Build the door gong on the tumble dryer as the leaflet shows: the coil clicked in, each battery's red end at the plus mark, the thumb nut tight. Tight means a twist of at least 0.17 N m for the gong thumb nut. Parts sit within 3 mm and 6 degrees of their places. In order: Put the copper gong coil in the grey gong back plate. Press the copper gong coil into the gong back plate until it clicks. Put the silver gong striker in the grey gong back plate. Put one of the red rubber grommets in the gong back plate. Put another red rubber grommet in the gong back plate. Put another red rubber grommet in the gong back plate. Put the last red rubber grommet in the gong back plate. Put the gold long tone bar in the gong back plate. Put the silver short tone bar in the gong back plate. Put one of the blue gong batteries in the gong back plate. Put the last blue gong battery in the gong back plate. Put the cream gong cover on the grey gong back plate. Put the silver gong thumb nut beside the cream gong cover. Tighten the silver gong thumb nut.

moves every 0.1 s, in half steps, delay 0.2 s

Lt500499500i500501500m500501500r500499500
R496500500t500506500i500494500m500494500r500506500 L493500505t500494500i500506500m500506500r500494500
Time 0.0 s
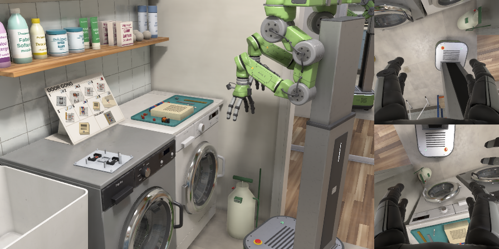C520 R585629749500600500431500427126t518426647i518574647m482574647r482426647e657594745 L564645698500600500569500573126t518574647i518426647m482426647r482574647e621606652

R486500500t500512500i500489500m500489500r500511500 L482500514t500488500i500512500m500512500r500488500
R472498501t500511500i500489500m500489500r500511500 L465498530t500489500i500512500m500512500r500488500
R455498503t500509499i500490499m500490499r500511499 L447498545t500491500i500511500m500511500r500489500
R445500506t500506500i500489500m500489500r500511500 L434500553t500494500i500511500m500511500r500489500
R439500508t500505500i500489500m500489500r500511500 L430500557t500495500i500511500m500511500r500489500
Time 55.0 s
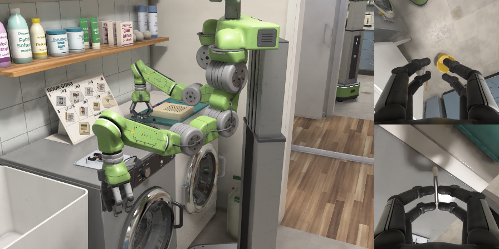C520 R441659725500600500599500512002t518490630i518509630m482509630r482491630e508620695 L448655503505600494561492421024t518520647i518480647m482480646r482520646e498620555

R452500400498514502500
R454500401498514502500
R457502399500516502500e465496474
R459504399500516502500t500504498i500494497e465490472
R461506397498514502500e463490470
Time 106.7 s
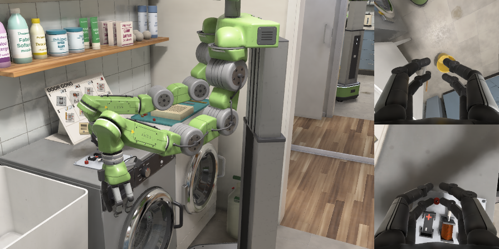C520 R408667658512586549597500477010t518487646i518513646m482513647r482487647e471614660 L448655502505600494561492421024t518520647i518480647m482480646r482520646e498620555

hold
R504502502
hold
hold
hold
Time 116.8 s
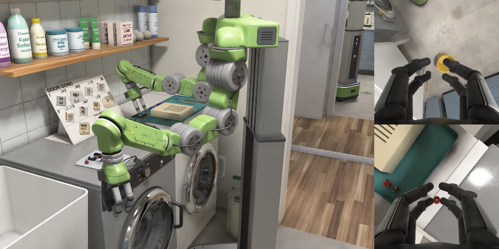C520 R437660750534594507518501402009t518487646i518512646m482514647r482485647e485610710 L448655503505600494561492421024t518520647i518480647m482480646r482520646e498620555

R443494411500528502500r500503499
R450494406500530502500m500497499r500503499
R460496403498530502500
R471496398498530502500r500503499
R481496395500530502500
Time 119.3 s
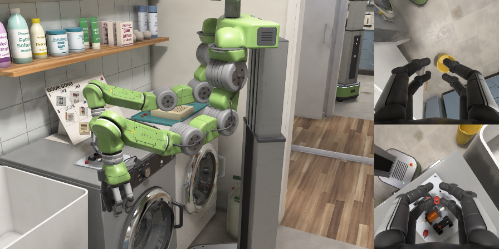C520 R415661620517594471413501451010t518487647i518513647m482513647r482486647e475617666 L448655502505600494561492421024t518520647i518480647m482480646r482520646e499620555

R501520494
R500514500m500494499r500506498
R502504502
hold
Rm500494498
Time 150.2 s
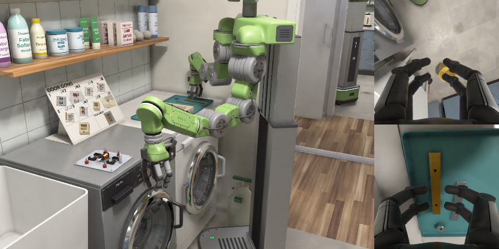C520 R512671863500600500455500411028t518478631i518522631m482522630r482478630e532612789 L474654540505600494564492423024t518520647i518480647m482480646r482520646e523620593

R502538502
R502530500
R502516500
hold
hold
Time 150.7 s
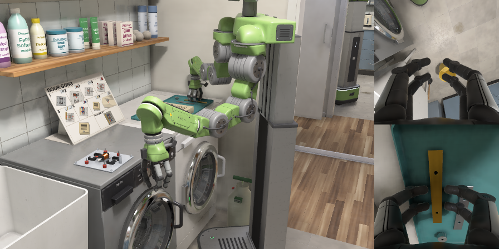C520 R512679864500600500455500411028t518478631i518522631m482522630r482478630e531613790 L474655540505600494564492423024t518520647i518480647m482480646r482520646e523620593

hold
Rt500503500i500497500m500498500r500502500
Rt500505500i500495500m500495500r500505500
R502500498
Rt500504500i500495500m500495500r500505500
Ri500495500m500496500r500505500
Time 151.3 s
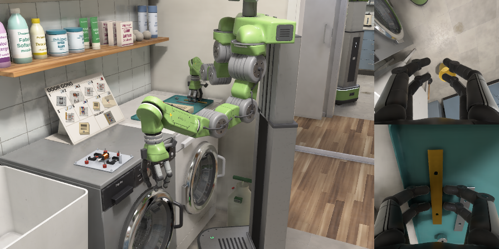C520 R512679864500600500455500411022t518481631i518519630m482519630r482480630e531613790 L474655539505600494564492423024t518520647i518480646m482480646r482520646e523620593

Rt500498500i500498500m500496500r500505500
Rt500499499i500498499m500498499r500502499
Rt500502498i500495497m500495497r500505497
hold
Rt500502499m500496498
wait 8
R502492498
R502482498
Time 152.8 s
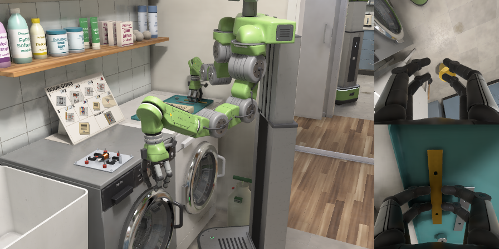C520 R512679864500600500455500411017t518483629i518516630m482516630r482483630e531613789 L474655539505600494564492423024t518520647i518480646m482480646r482520646e523620593

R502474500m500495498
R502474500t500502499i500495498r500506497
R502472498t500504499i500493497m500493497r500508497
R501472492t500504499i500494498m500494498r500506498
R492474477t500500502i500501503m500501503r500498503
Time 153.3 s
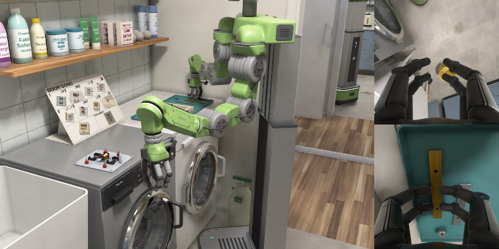C520 R512675864500600500455500411012t518484629i518512628m482512628r482488628e531612789 L474654540505600494564492423024t518520647i518480647m482480646r482520646e523620593

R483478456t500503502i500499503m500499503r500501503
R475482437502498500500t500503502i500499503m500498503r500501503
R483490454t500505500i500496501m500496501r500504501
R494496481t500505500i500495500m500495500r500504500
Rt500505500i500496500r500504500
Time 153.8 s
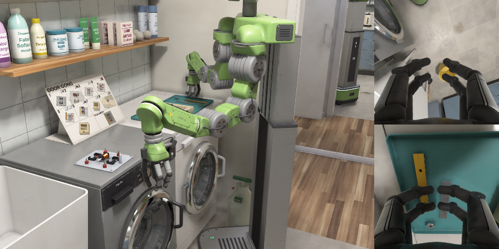C520 R508669854500600502456502410004t518489631i518509630m482508630r482491630e531614781 L474654540505600494564492423024t518520647i518480647m482480646r482520646e523620593

Rt500504500
R505500507500500500500t500495500i500506500m500506500r500495500
R510502517t500489501i500512499m500512499r500489499
R515506530t500485501i500515499m500515499r500485499
R518508538498502500500
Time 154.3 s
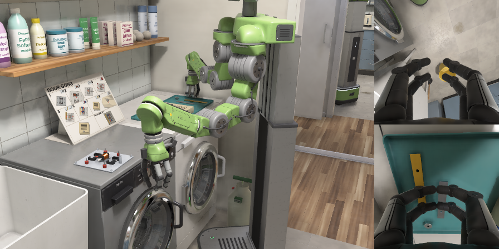C520 R508669855500600502456501410002t518491631i518508631m482508631r482491631e531615780 L474654540505600494564492423024t518520647i518480646m482480646r482520646e523620593

R520508538t500495499
R517506530
R510504519500500502500
hold
hold
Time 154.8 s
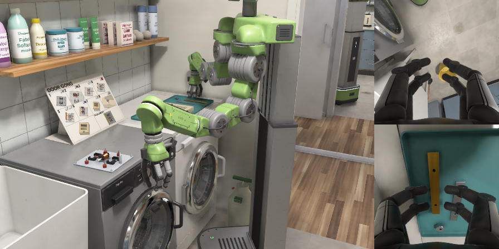C520 R512672864500600500455500411028t518478631i518522630m482522630r482478630e531611789 L474654540505600494564492423024t518520647i518480647m482480646r482520646e523620593

hold
R502498498
hold
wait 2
R502516498
R504532498
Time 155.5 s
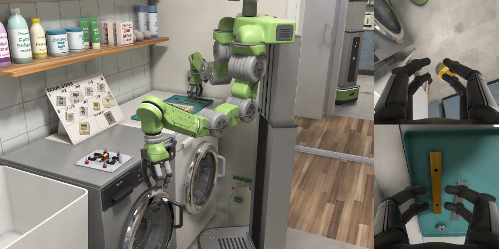C520 R512672864500600500455500411028t518478631i518522630m482522630r482478630e532610790 L474654540505600494564492423024t518520647i518480647m482480646r482520646e523620593

R504536498
R502528500
R502516498
R502504498
Rt500499500
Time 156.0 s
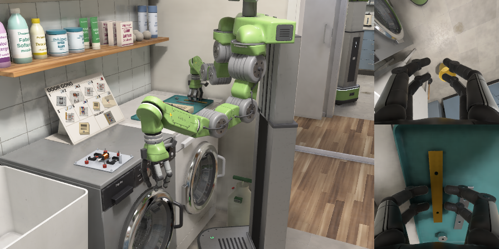C520 R513678864500600500455500411028t518478631i518522630m482522630r482478630e532613790 L474655540505600494564492423024t518520647i518480647m482480646r482520646e523620593

Rr500500501
Rt500504500i500497500m500498500r500502500
Rt500505500i500495500m500495500r500505500
hold
Rt500503500i500495500m500495500r500505500
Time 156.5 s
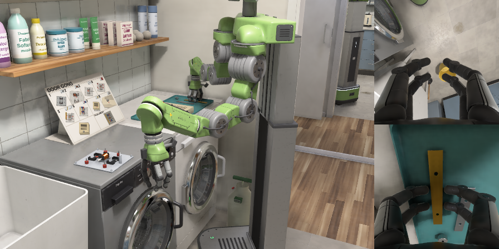C520 R513679864500600500455500411024t518480630i518521630m482521630r482478630e532614790 L474655539505600494564492423024t518520647i518480647m482480646r482520646e523620593

Ri500500501m500500501r500505500
Rt500497500i500501500m500501500r500505500
Rt500498500i500499500m500499500r500501500
Rt500501499i500495498m500495498r500503498
Rt500504498i500493497m500493497r500504497
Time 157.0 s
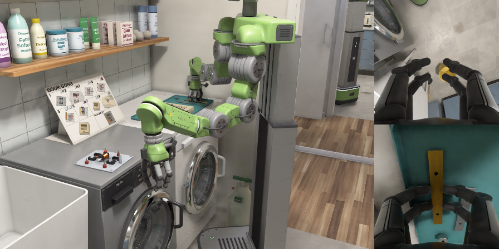C520 R513679864500600500455500411020t518482631i518518631m482519631r482484631e532614790 L474655539505600494564492423024t518520647i518480647m482480646r482520646e523620593

hold
hold
Rr500505498
hold
Ri500494498r500506498
Ri500493497m500494497r500507497
Rt500503499m500493497
Rt500504498i500492496m500492496r500509496
Ri500491496m500491496
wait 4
R502492500
R502486500
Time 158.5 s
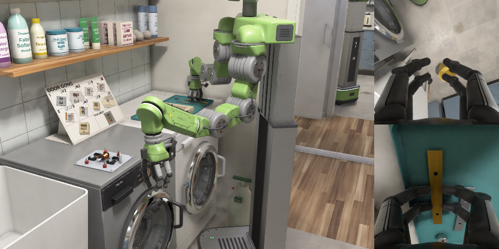C520 R512679864500600500455500411017t518484630i518516630m482516630r482484630e532614790 L474655539505600494564492423024t518520647i518480647m482480646r482520646e523620593

R502480500
R502478498
R502478498
R500478498
R501474494
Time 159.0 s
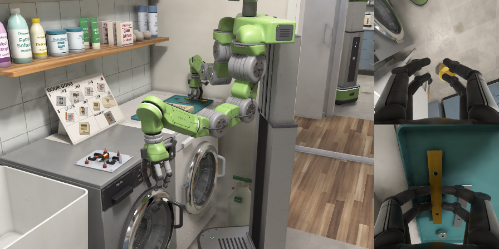C520 R513676864500600500455500411016t518483630i518516630m482516630r482484630e532613789 L474654540505600494564492423024t518520647i518480647m482480646r482520646e523620593

R495472487
R488478466500498498500
R478482443502498498500r500510495
R468486420
R462486407502500498500
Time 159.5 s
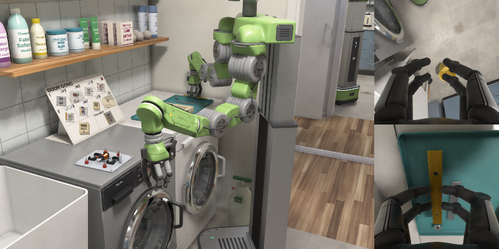C520 R511670861500600500455501411016t518483630i518516630m482516630r482484631e531612787 L474654540505600494564492423024t518520647i518480647m482480646r482520646e523620593

R458488403
R460488405500498498500
R463488412500498498500
R467490418
R471492429500500500500e501502450
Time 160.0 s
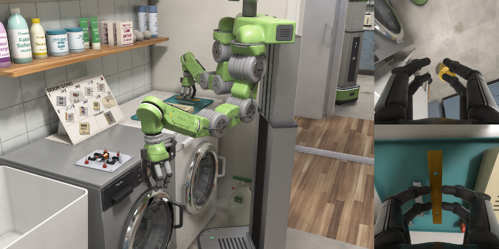C520 R500667836502600504456505410016t518483630i518516630m482516630r482484631e530620767 L474655539505600494564492423024t518520647i518480647m482480646r482520646e523620593

R474492439e503500458
R479494449498498498500e501498468 Le500502500
R484496460498498498500
R489496473
R494498481
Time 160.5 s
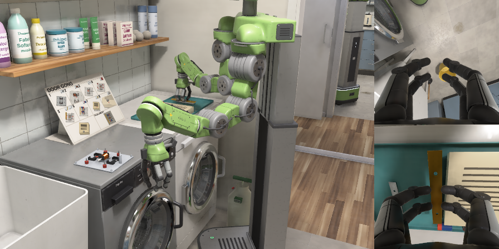C520 R493665819503600505457506410016t518483630i518516630m482516630r482484631e531622753 L475655539505600494564492423024t518520647i518480647m482480646r482520646e523620593

R497498490
hold
hold
hold
B501502500
B505508500
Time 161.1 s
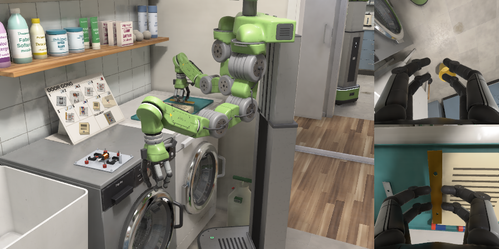C520 R491664816503600505457506410016t518483630i518516630m482516630r482484631e531622751 L474655539505600494564492423024t518520647i518480647m482480646r482520646e523620593

B511517500
R499496494502500500500 B517526499
B522535499
Ri500492496m500492496r500511493 B526542500
B530548500
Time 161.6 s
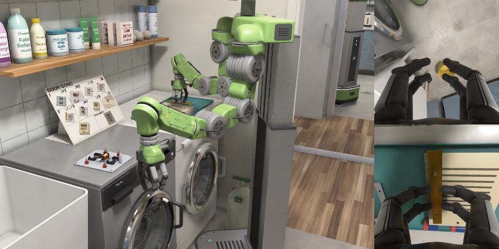C520 R487665808502600505457505410016t518483630i518516630m482516630r482484631e528622744 L470654532505600494563492423024t518520647i518480647m482480646r482520646e519620586

B533553499
B535556499
R502498500 B536557499
B536557499
B535556499
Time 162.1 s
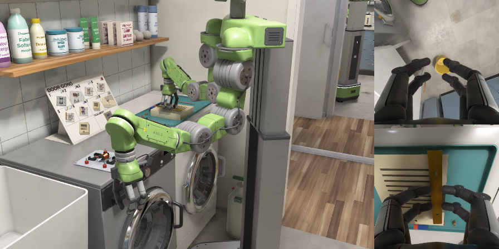C520 R473664778503600505457506410016t518484630i518516630m482516630r482484630e514622716 L455655502505600494563492423024t518520647i518480647m482480646r482520646e506620559

B534554499
B531550499
B527544500
B523537500
B518529500
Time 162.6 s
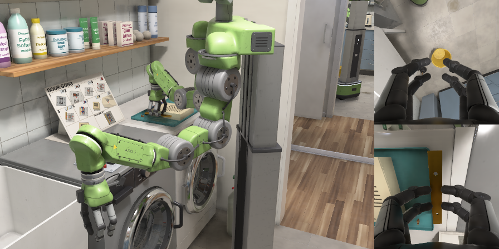C520 R459664748503600506457506410016t518484630i518516630m482516630r482484630e499622685 L440655471505600494563492423024t518520647i518480647m482480646r482520646e490620528

B513520500
B507511500
hold
hold
hold
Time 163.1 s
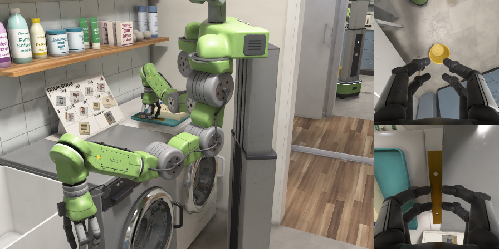C520 R452664735503600506457506410016t518484630i518516630m482516630r482484630e492622671 L434655459505600494563492423024t518520647i518480647m482480646r482520646e483620513

hold
hold
hold
hold
hold
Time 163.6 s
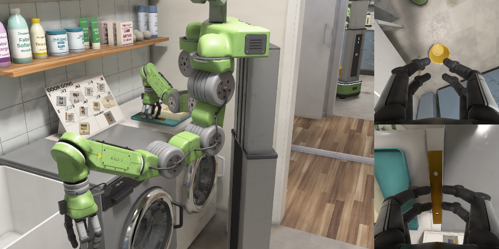C520 R453664736503600505457506410016t518484630i518516630m482516630r482484630e492622671 L434655460505600494563492423024t518520647i518480647m482480646r482520646e483620513

hold
R491496489
R479494474
R461488454502500498500
R446484438
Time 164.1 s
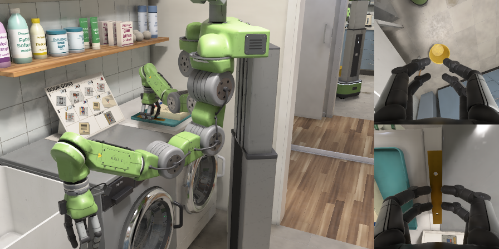C520 R451664734503600505457506410016t518484630i518516630m482516630r482484630e492622670 L434654460505600494563492423024t518520647i518480647m482480646r482520646e483620513

R437482427502498500500
R434484422502498500500
R436486419502498498500
R439488415
R441492411502498500500
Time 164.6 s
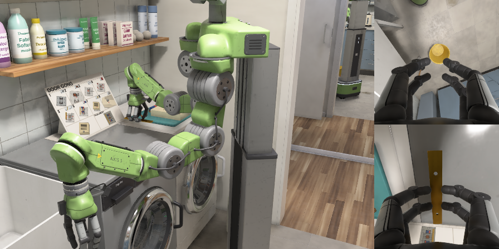C520 R436660716504600508457509410016t518484630i518516630m482516630r482484630e489621664 L434655460505600494563492423024t518520647i518480647m482480646r482520646e483620513

R445494410
R450496406502500500500
R454498407502500500500
R458500405500498498500
R460502403500498498500
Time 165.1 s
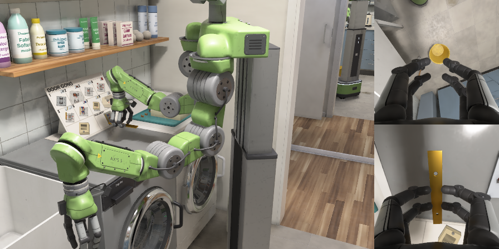C520 R420659692505599511458512410016t518484630i518516631m482516630r482484630e485621657 L434655460505600494563492423024t518520647i518480647m482480646r482520646e483620513

R462504401
R467508400502498500500
R470508400502498500500e479498470
R475512399e483494470
R479514399500500500500e483490468 Le498502500
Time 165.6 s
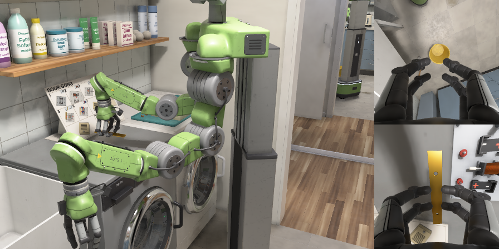C520 R410661665507599514460516410016t518484630i518516631m482516630r482484630e480621650 L434655460505600494563492423024t518520647i518480646m482480646r482520646e483620513

R485518400502498500500e483490468 Le498504498
R490518406502498500500e485496468
R493516415e485504470
R496514425500500500500e485508474
R497514437e484506476
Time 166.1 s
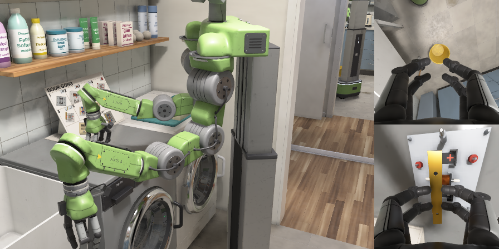C520 R405665639507598517461518410016t518484630i518516631m482516630r482484630e475619641 L434655460505600494563492423024t518520647i518480647m482480646r482520646e483620513

R497512449
R496508461500498500500
R499510474
R500510486
R502508496
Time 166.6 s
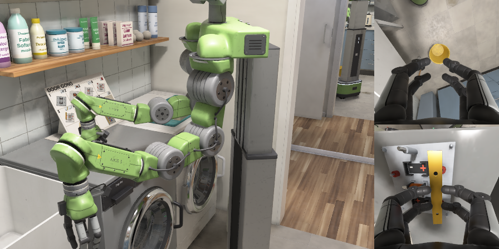C520 R403669624508598518462520410016t518484630i518516631m482516630r482484630e472621635 L434655459505600494563492423024t518520647i518480647m482480646r482520646e483621513

hold
hold
hold
hold
hold
hold
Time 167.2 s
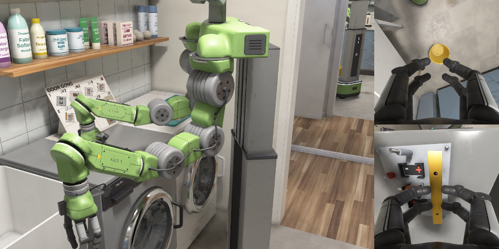C520 R403670622508598518462519410016t518484630i518516631m482516630r482484630e471622634 L434655459505600494563492423024t518520647i518480646m482480646r482520646e483621513

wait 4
R499502506500502500500
R497506508500504500500
R499508506
R502510504
R504510502
R502508502
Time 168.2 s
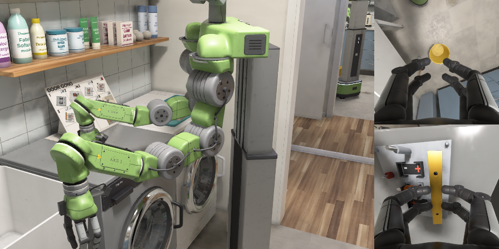C520 R403672623508598518460519410016t518484630i518516631m482516630r482484630e471623634 L434655459505600494563492423024t518520647i518480647m482480646r482520646e483621513

R502510502
R502510502
hold
hold
hold
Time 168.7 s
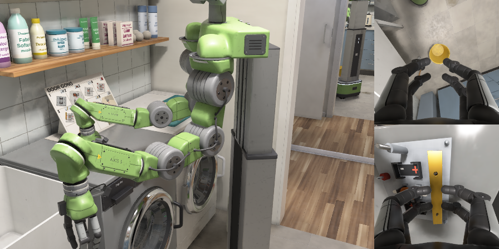C520 R403675623508598518460519410016t518484630i518516631m482516630r482484630e471624634 L434655459505600494563492423024t518520647i518480647m482480646r482520646e483621513

Rt500502499i500495498m500496498r500505497
Rt500500499i500499500m500499500r500501500
Rt500499500i500501500m500501500r500499500
Rt500498500i500502500m500502500r500498500
Rt500497501i500504500m500503500r500497500
R502500502m500503500r500497500
hold
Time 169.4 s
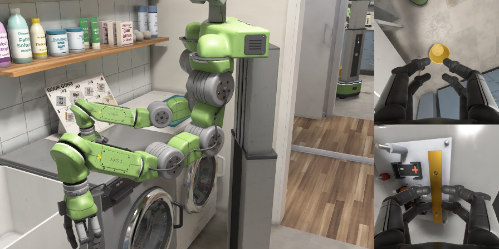C520 R403675623508598518460519410017t518483629i518516631m482516631r482484630e471625634 L434655459505600494563492423024t518520647i518480647m482480646r482520646e483621513

hold
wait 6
R502490502
R502472502
R502460502
R502458502
